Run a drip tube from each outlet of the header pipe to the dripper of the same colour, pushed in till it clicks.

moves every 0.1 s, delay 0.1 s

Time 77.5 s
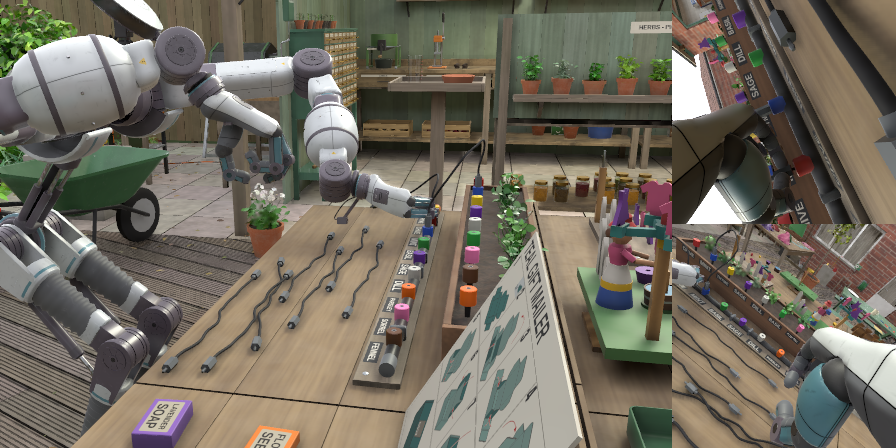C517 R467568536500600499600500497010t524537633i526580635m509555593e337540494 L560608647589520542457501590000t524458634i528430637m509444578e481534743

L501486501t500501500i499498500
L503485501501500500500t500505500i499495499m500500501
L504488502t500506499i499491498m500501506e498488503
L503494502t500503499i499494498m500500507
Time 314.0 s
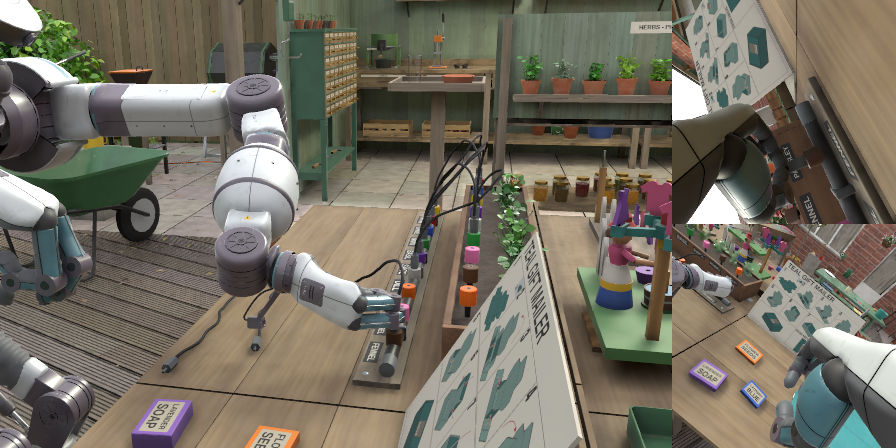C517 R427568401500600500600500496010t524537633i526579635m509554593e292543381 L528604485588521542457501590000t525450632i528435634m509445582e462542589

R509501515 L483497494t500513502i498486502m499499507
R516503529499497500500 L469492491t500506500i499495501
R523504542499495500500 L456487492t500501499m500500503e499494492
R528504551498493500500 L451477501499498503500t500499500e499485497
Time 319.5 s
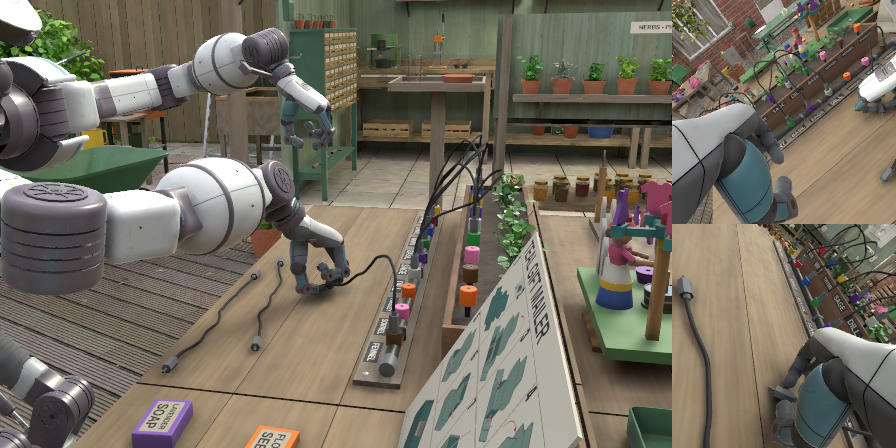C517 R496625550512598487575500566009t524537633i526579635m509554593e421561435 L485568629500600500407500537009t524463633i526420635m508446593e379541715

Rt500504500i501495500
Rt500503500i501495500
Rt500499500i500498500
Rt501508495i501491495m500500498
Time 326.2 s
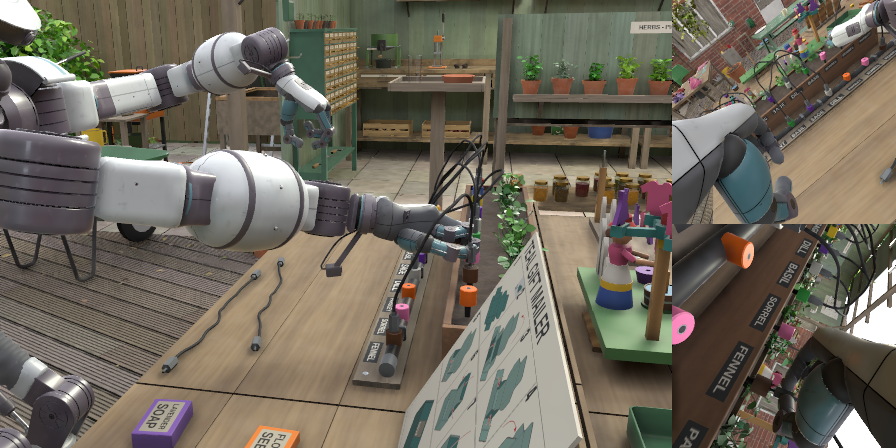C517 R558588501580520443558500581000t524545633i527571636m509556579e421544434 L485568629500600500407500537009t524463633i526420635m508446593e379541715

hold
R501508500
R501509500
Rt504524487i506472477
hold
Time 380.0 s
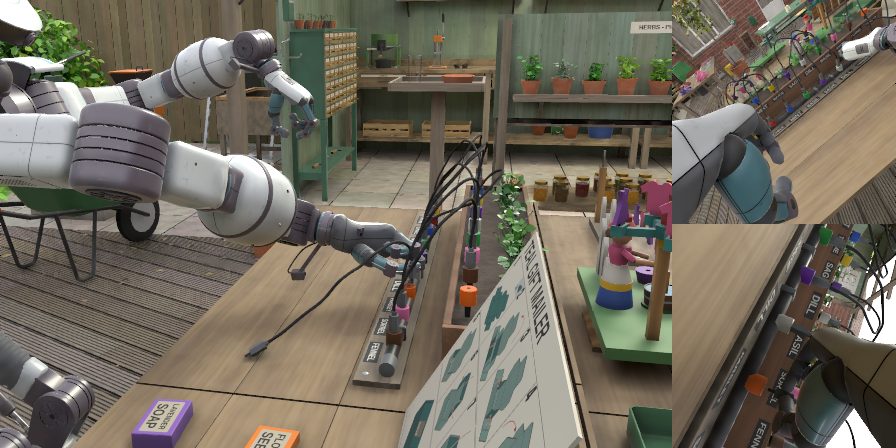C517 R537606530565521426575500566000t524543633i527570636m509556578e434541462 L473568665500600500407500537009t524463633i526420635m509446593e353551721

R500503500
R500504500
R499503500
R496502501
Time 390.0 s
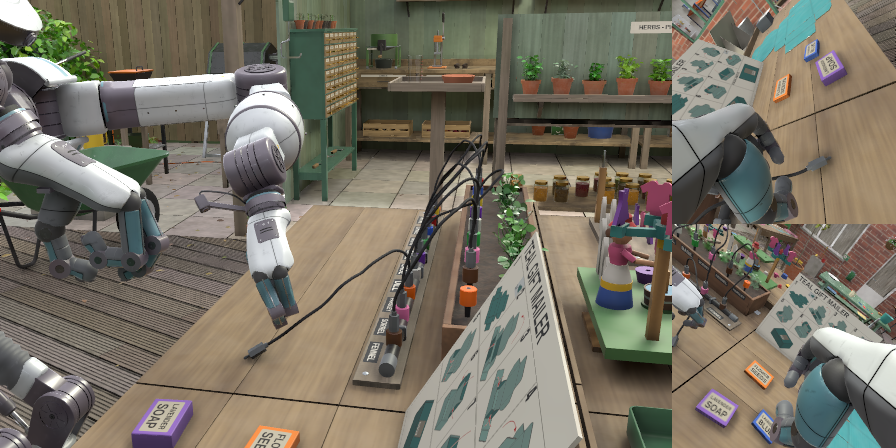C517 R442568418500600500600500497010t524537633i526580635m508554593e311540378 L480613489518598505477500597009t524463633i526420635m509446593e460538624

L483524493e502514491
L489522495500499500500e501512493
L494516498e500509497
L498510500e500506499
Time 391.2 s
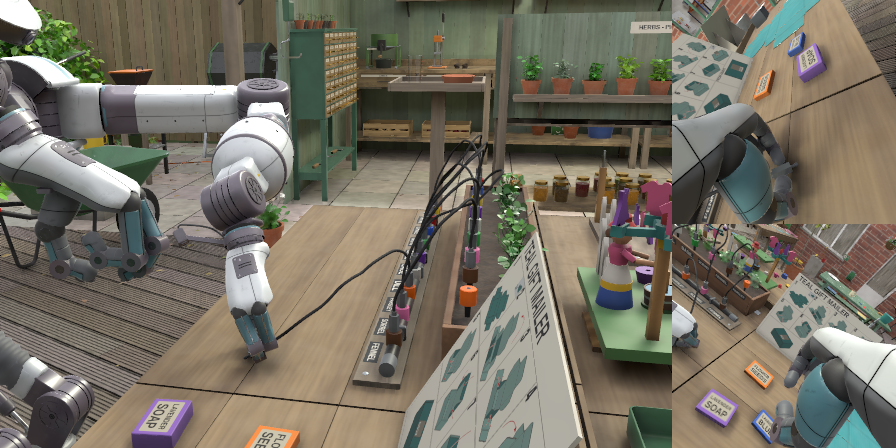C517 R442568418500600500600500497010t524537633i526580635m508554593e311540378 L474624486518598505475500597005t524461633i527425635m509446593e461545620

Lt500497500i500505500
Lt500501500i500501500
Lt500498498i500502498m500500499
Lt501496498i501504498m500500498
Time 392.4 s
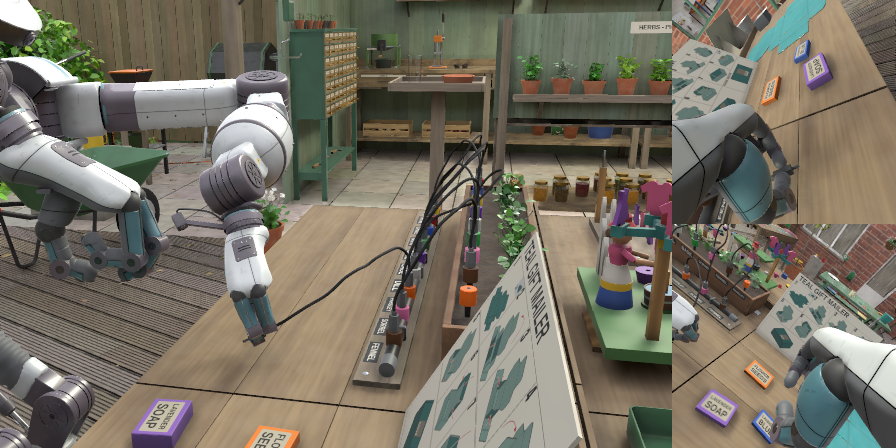C517 R442568417500600500600500497010t524537633i526580635m508554593e311540378 L474616486518598505475500597000t525457633i527430635m509445589e461539621

L500497500t500492497i501508496m500500499
hold
L500500500t501491496i502509495m500500499
hold
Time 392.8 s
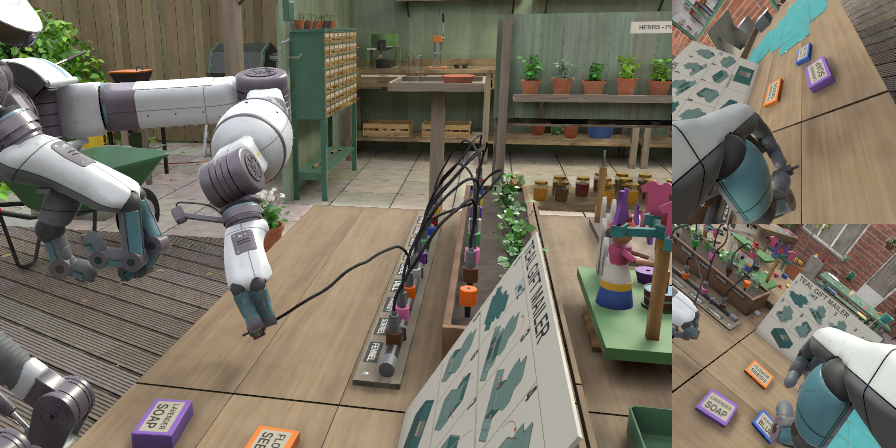C517 R442568418500600500600500497010t524537633i526580635m508554593e311540378 L474615486519598505475500597000t524457633i527429636m509445588e461538621

Lt501490495i502511494m500500499
L500499500
L503494502
L507487505500500499500t501489495i502512493m500500499
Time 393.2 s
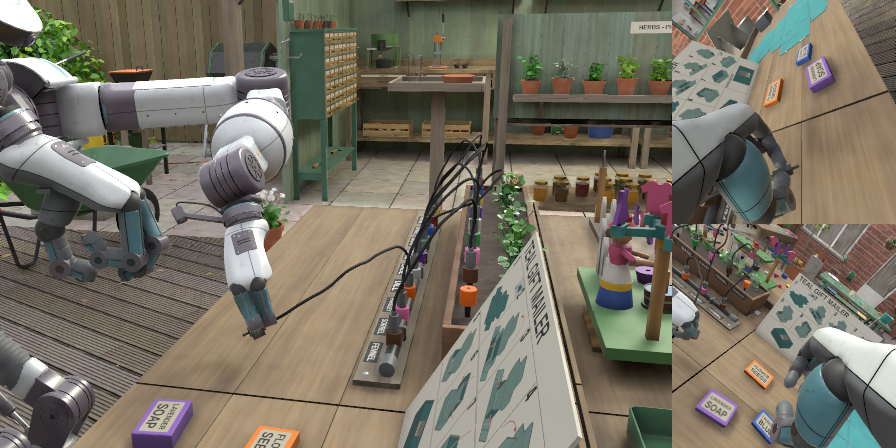C517 R442568418500600500600500497010t524537633i526580635m508554593e311540378 L474615486518598505475500597000t524457633i527430636m509445587e461538621

L512476509501499495500
L516467512502498490500t502488494i503513492m500500499e496475508
Re500498500 L519462511503497485500e496470504
L519464509505497481500t502487494i503514492m500500499e497472498
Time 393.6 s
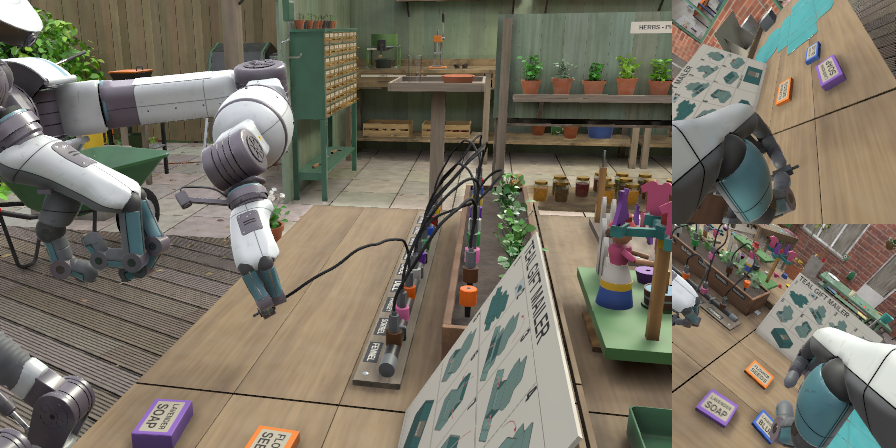C517 R443568418500600500600500497010t524537633i526580635m508554593e311539378 L480603491528596507473501596000t524457633i528430636m509445586e459529625

L518470507507497479500e498477493
L520470503507496478500t501485493i501515491m500500499e498475487
L521474500507496477500e498475480
L522477497507496477500
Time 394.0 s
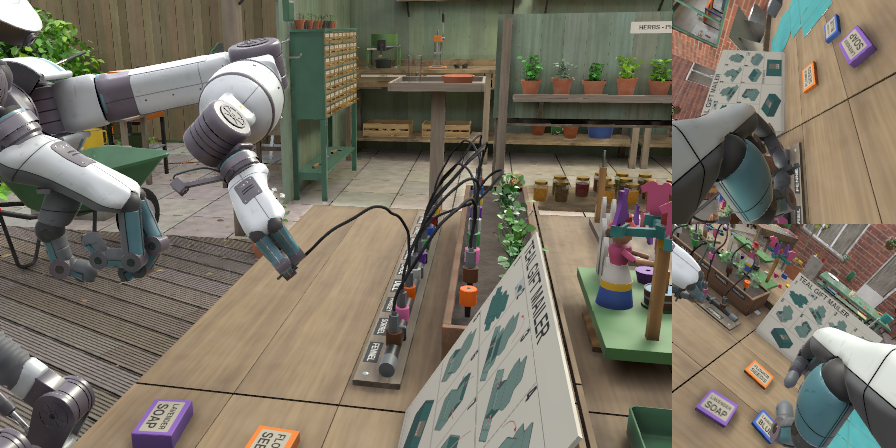C517 R442568418500600500600500497010t524537633i526580635m508554593e311540378 L489589494554582518468500595000t524457634i536432635m509445585e458519620

L525481492508496477500t505483491m500500499
L527486487508496477500
L529492483509497477500t507482490i494513491e500493458
L531495480509497477500e499494456
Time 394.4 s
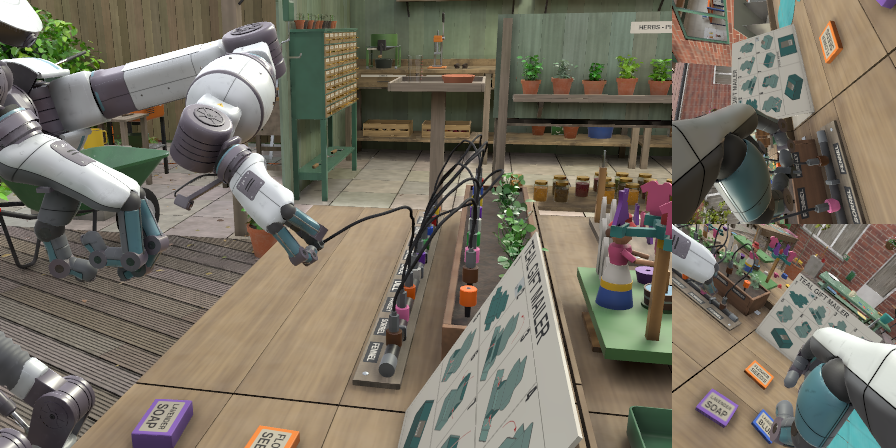C517 R442568418500600500600500497010t524537633i526580635m508554593e311540378 L501581491576558530463501593000t522457634i537434634m509445584e459514606

L535498479509497478500t508481489i497516489m500500499e499501456
L538501480508497480500e499507459
R500500500 L544502483507498483500e499509466
L549502485505498488500e499511472
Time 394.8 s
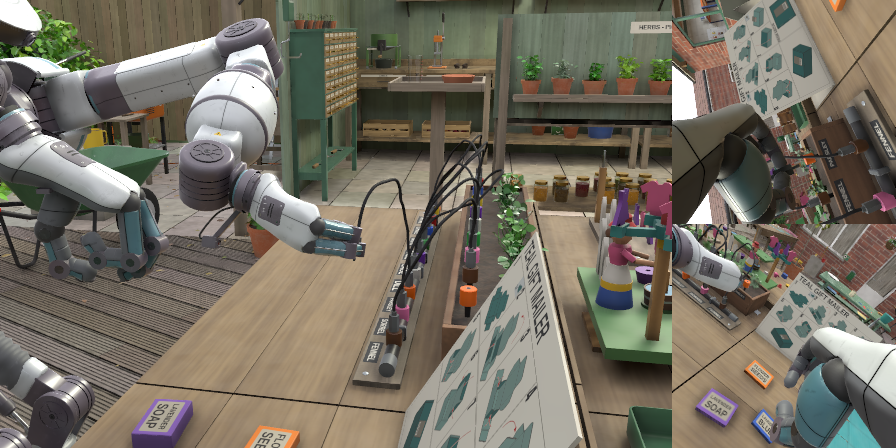C517 R442568417500600500600500497010t524537633i526580635m508554593e311540378 L515578484586532539459500591000t524457633i527430636m509445583e459515593

L552503488502499493500t505479489i504519487m500500499e500512481
L553505489e503523491
L552505492t505479488i505520486e505531498
L547513494t503477487i504522485e504530493
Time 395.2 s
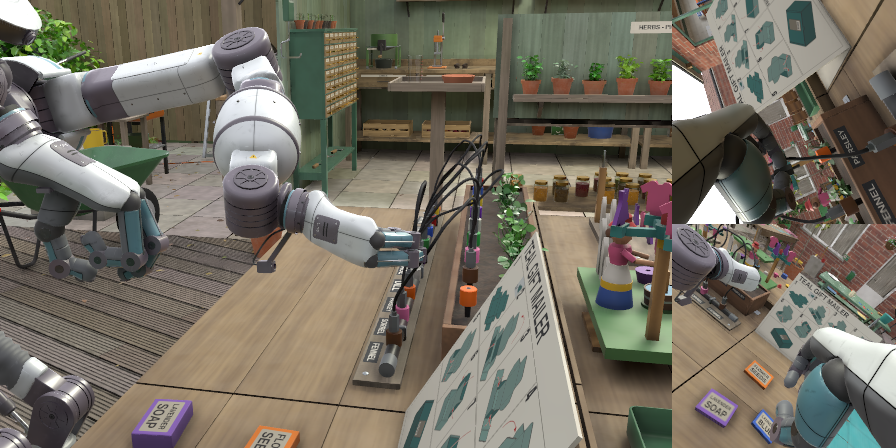C517 R442568417501600500600499497010t524537633i526580635m508554593e311540378 L537578480588520543456501590000t524457633i528430636m509445582e459521584

L538513496e501518492
L527516496t503476486i505523484m500499499
L516514498
L508511500t504475486i505524484
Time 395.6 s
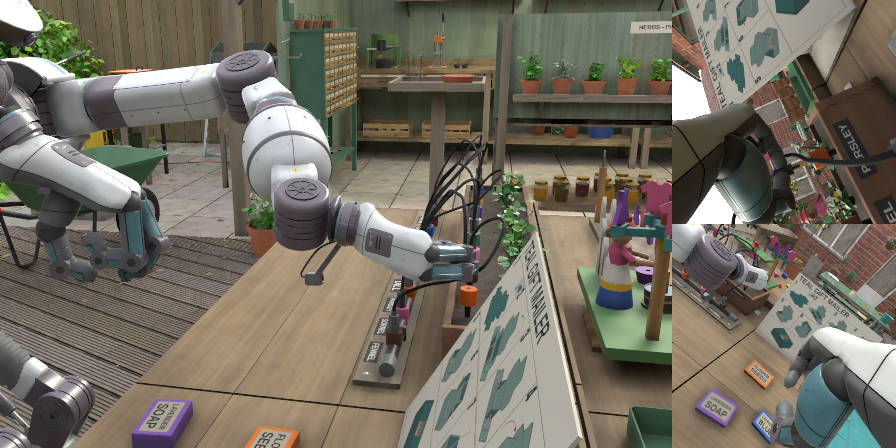C517 R442568417500600500600500497010t524537633i526580635m508554593e311540378 L553583478588520543456501590000t524456633i528430636m509445582e460530580

L503507501
L501503500500501500500t504474485i505525483m500500499
Lt504473484i506526481
hold
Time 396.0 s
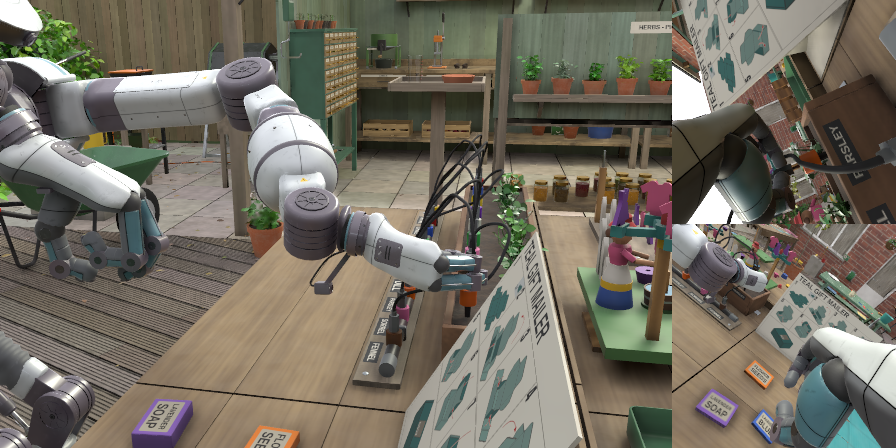C517 R442568418500600500600500497010t524537633i526580635m508554593e311540378 L555586478589520542457501590000t524456633i527430637m509444581e460533580

hold
L500500501t505472483i506527480
L500501502
L500502502t505471482i506528479m500500499
L500503501
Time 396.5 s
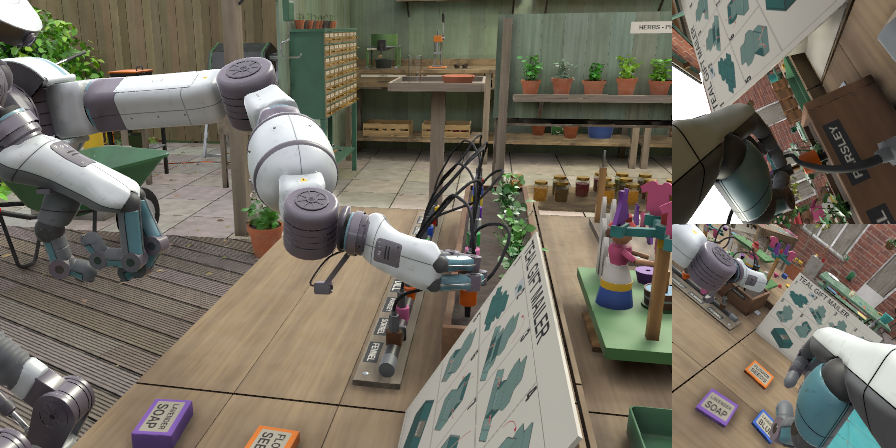C517 R442568418500600500600500497010t524537633i526580635m508554593e311540378 L555586479589520541458501591000t524456634i527430637m509444580e460533580

L500503500t505470481i506529478
L499503500
L496503501
L494503501i506530477m500500499
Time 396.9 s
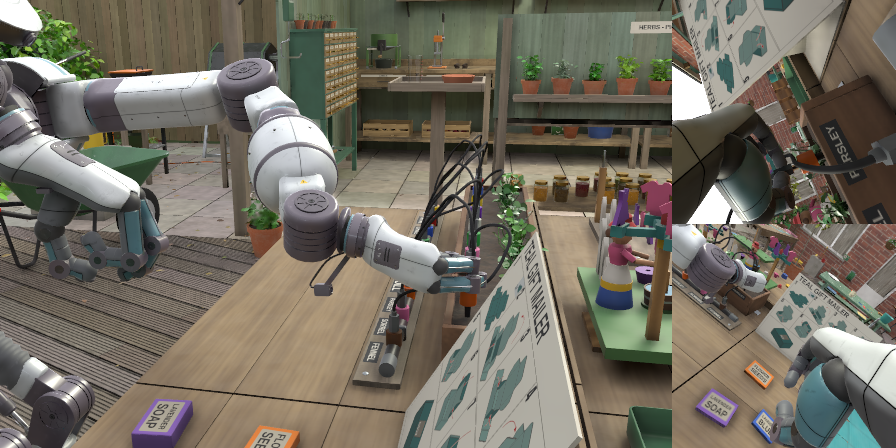C517 R442568418500600500600500497010t524537633i526580635m508554593e311540378 L555587479589520541457501591000t523455634i527430637m509444579e460534581

L494503501
L495503500
L497503500
L498503500
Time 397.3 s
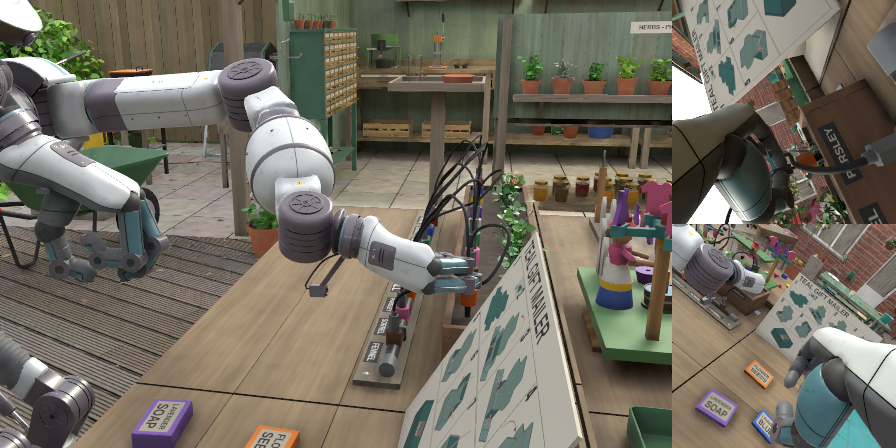C517 R442568417500600500600500497010t524537633i526580635m508554593e311540378 L553587479589520541458501591000t523455634i527429638m509444579e460534581

L500504500t506470480i507531476
L502505500
L502506500
L502506500e499498498
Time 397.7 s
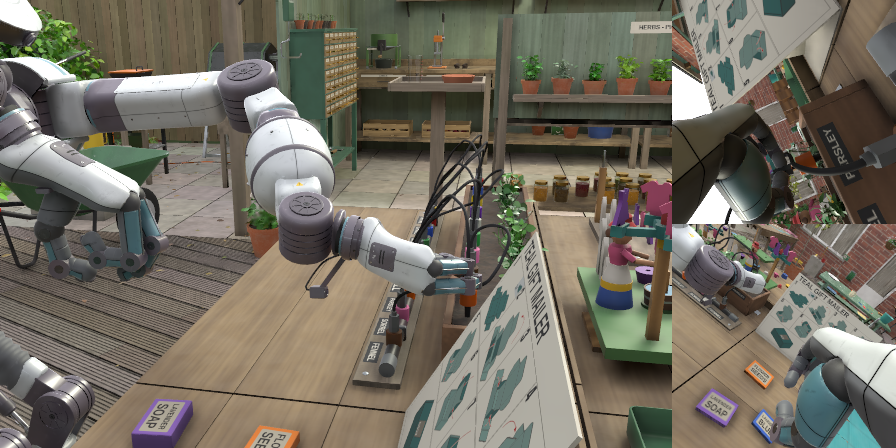C517 R442568418500600500600500497010t524537633i526580635m508554593e311540378 L554588479589520541457501591000t523455634i527429638m509444579e460534581

L501507500e500501497
L501507500e500502498
hold
hold
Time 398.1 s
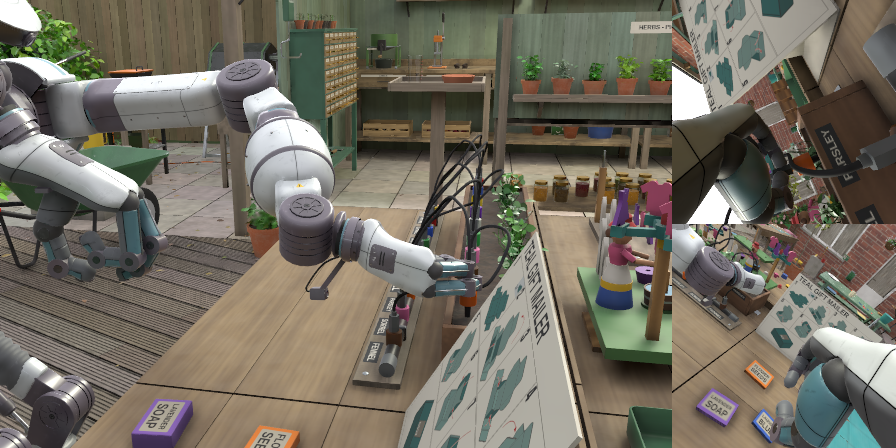C517 R442568418501600500600499497010t524537633i526580635m508554593e311540378 L554589479589520541457501590000t522455634i527429638m509444579e460534580

hold
L501504500t506473483i507529479m500500501
L500503500t504485491i504516488m500501506
L500501501t502500498i500500496m500501511
L500499501t502506500i500493498m499499509
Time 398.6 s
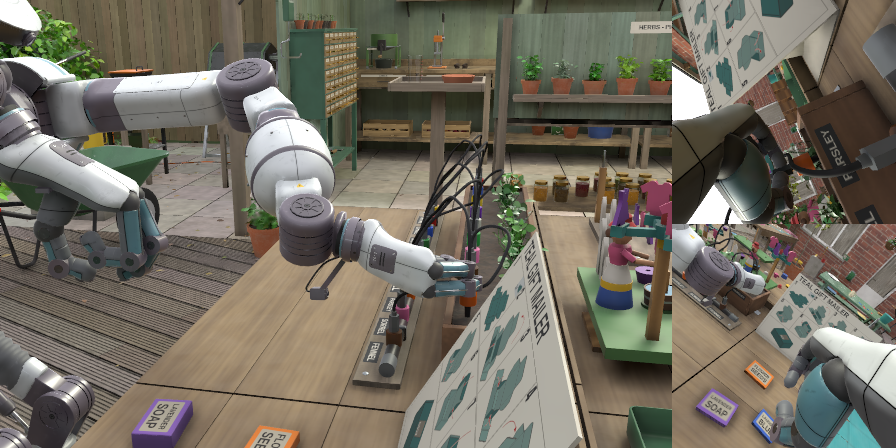C517 R442568418500600500600500497010t524537633i526580635m508554593e311540378 L554589479589520541458501591000t522455633i527429637m509445582e460534581

L500493500t502507500i500493498m499500508
L501486501501500500500t501507501i499493500m500500503
L503484502t500502500i499498500m500500502
L504488503m500500501
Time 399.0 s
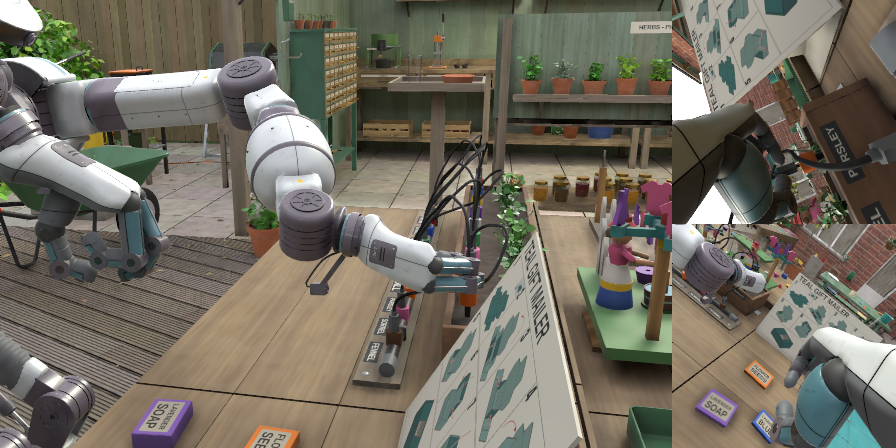C517 R442568417500600500600500497010t524537633i526580635m508554593e311540378 L554585479589520542458500591008t525462633i526421635m508445592e460531582

L503495502i500501500
Li500501500
hold
Lt500497500i500503500
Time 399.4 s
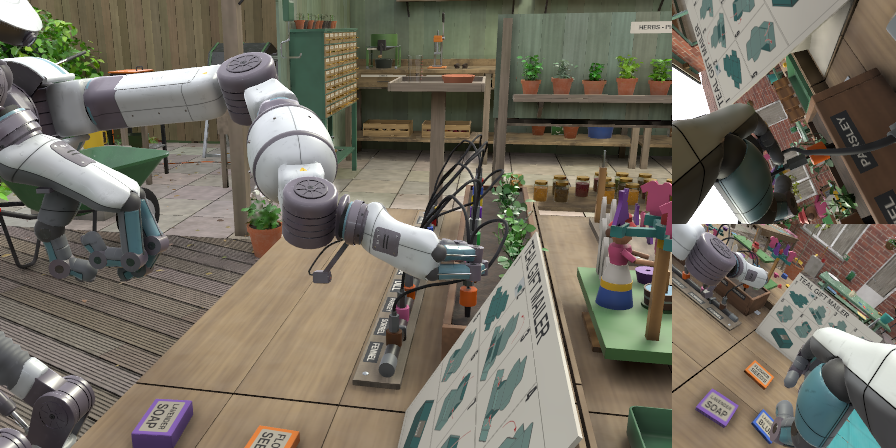C517 R442568418500600500600500497010t524537633i526580635m508554593e311540378 L555583480589520542458500591007t524461633i526422635m508446592e460531582

Lt500496500i501505500
Lt500496500
L500500500t500497500i501505500
Lt500497500i500505500
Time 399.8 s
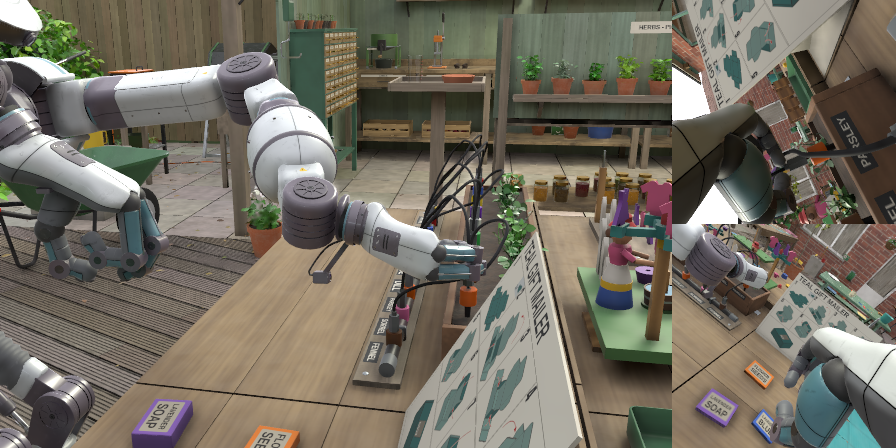C517 R442568418500600500600500497010t524537633i526580635m508554593e311540378 L555583480589520542458500591000t524457633i527427635m508445592e460531582

Lt500497500i500505500
Lt500497500i501505500
Lt500496500i501505500
Lt500496500i501505500
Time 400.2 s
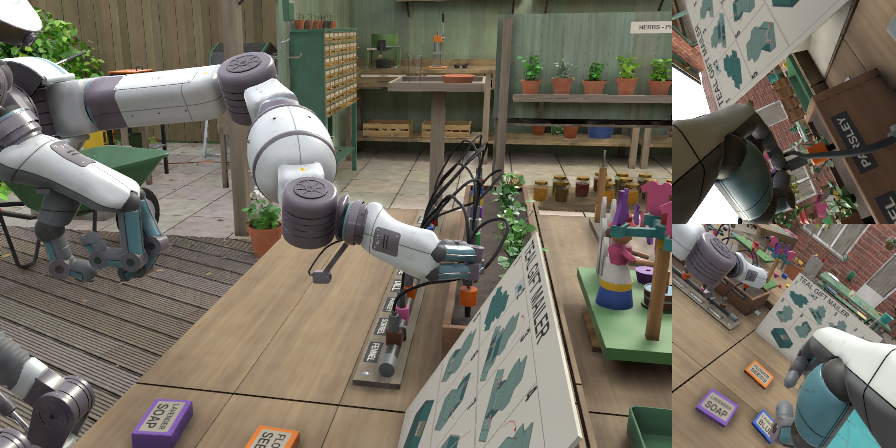C517 R442568418500600500600500497010t524537633i526580635m508554593e311540378 L555583480589520542458500591000t524455634i528432636m508445592e460531582

Lt500495499i500502499
Lt501493496i501507496
Lt502482490i503517489m500500497
Lt504473482i506526481m500501496
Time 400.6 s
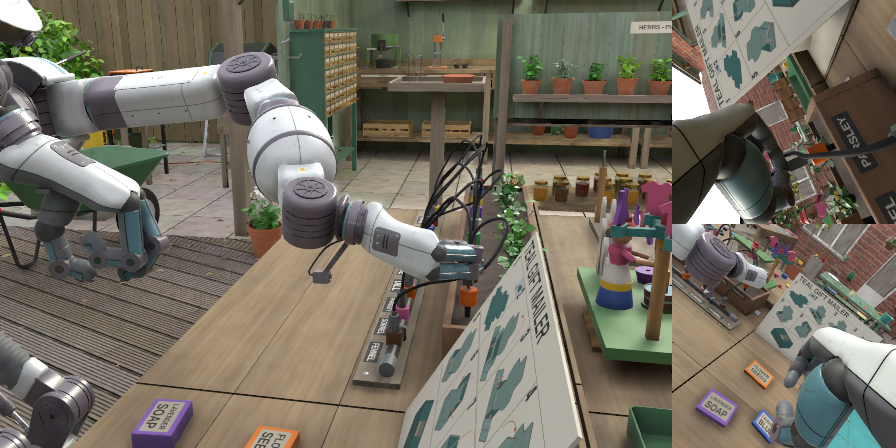C517 R442568418500600500600500497010t524537633i526580635m508554593e311540378 L555582480589520542458500591000t525453634i528434636m508445592e460531582

Lt504472481i506526480m500500496
L500502500t504473482i506525481m500500496
L500504500m500500496
L500507501i506525481m500500496
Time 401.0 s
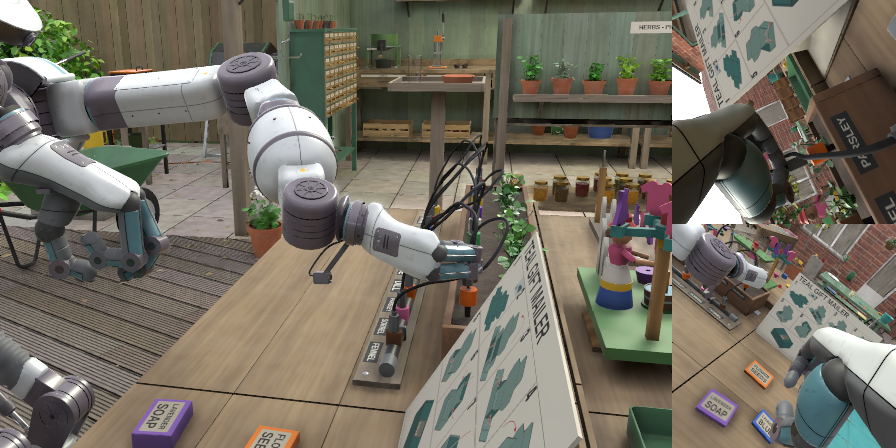C517 R442568418500600500600500497010t524537633i526580635m508554593e311540378 L555583480589520542457500591000t525449632i528437634m508446586e460531582

L501511501m500500496e500503498
L502514501m500500496
L502517500m500500496
L502518501
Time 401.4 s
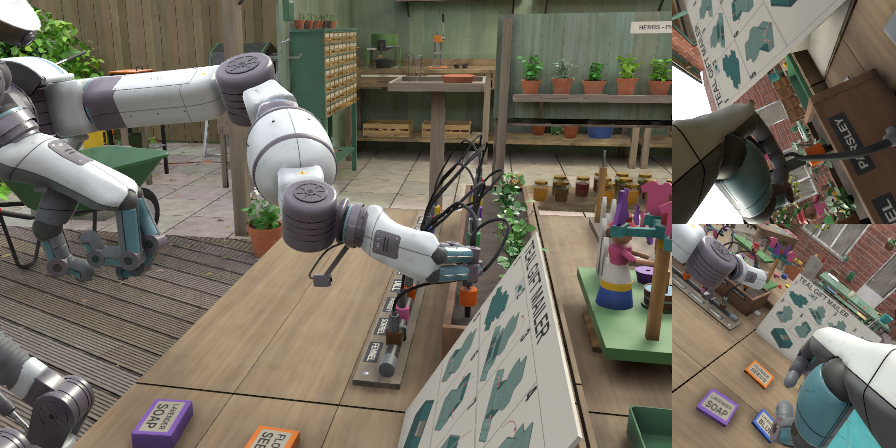C517 R442568418501600500600499497010t524537633i526580635m508554593e311540378 L555584480589520542457501590000t525450632i528436634m509446582e460531582

L502519501m500499498
hold
hold
hold
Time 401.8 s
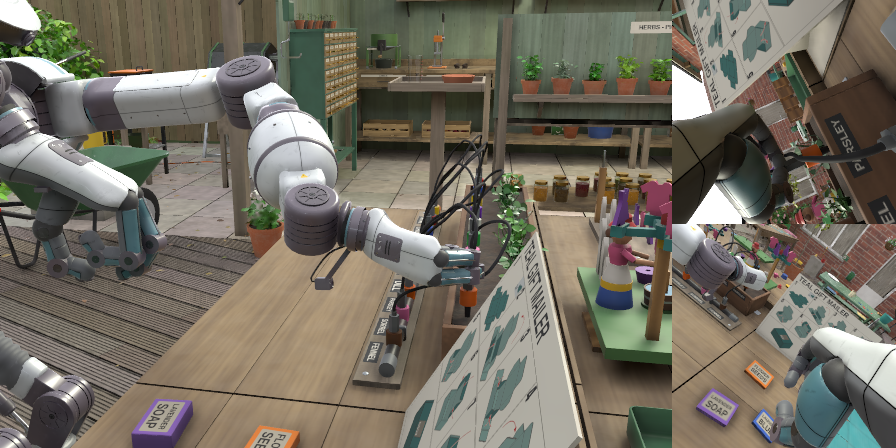C517 R442568418501600500600499497010t524537633i526580635m508554593e311540378 L556585480589520542457501590000t524449633i528436634m509445579e460533581

L500507500t504477484i505522484m500500501
L500500500t502493494i502505494m500501506
L500499500t500514500i498484500m500501511
L498500499t500522502i497477501m500499509
L491499496t500524504i496476502m500500507e499496497
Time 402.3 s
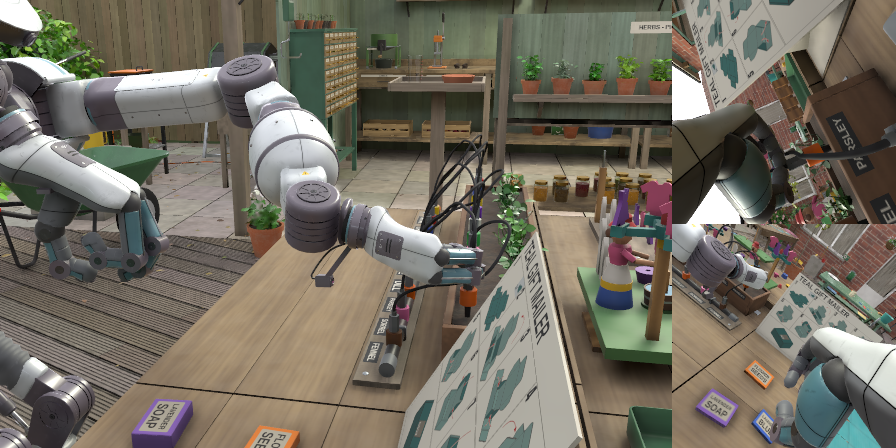C517 R442568418500600500600500497010t524537633i526580635m508554593e311540378 L556584480588521542457500590000t524456632i528428633m509446587e460532582

L483497494t500513501i498488501m500500504e499494496
L469494491t500503499i499498500e498489497
L455492490t500498499i500502500e498488499
L446489492e498487498
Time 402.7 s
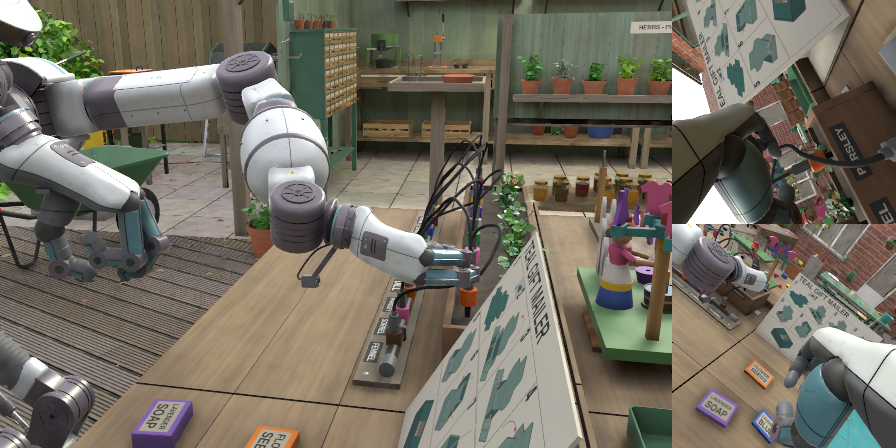C517 R442568417500600500600500497010t524537633i526580635m508554593e311540378 L546583476589520541458500591023t524473634i525412635m508445593e460528581

L442489498e498485500
L444489509e499483509
Re500500500 L448489521500498501500e500485517
Re500501500 L458489535498496505500e502486528
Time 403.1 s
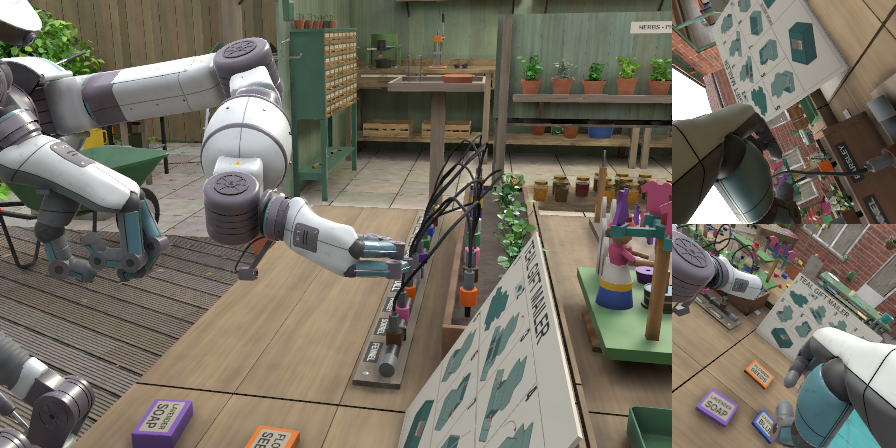C517 R442568417500600500600500497010t524537633i526580635m508554593e311540378 L525579476589520541458500591021t524471633i525413635m508445593e459523583

L467491545496493510500e502489537
L475490550494491513500e502492544
L478491550492489515500e501495545
L482490550490488516500e499495547
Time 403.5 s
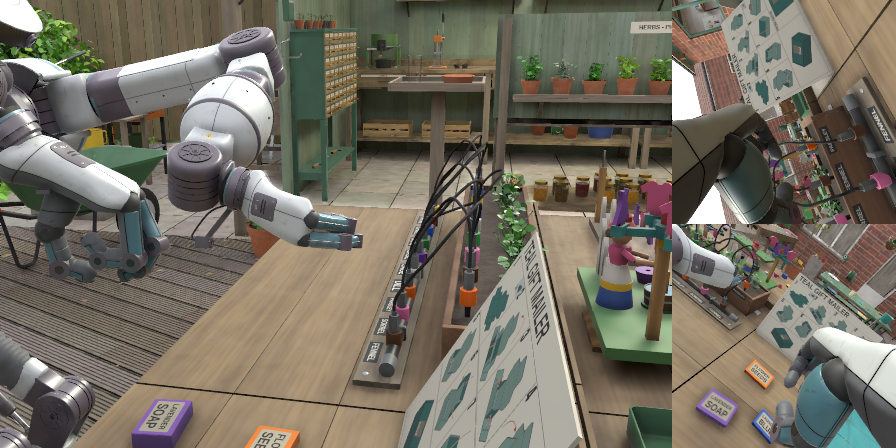C517 R442568418500600500600500497010t524537633i526580635m508554593e311540378 L507575495581536546451500587021t524471633i525413635m508445593e459518604

L485492549490488517500
L487492549489488517500
L489492548488487517500e494504550
Re501499500 L490493549487487517500e491505552
